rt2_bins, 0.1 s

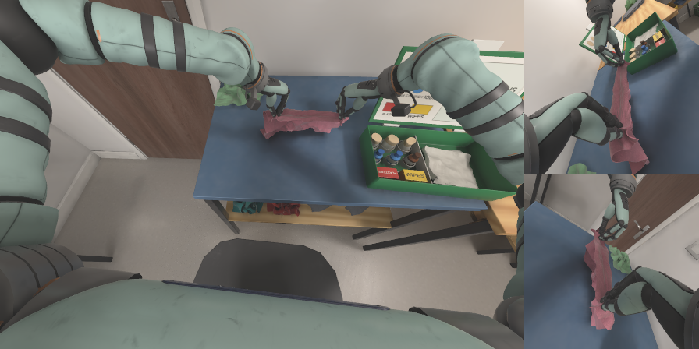R 527 -175 983, 3 3 -100, 55 83 4, 0, tips 11 36 105, 18 39 104, 3 44 107. L 524 8 981, 3 -4 -100, -57 82 -5, 0, tips 11 -32 105, 18 -42 105, 4 -43 107. Base. Head 6 54. Camera 134 6 1340, 46 6 -89, 10 -99 -1

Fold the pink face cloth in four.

0 121 128 122 127 129 130 255 128 128 128 128 128 128 128 128 128 120 128 122 129 128 126 255 128 128 128 128 128 128 128 128 128 128 128 128 128 128
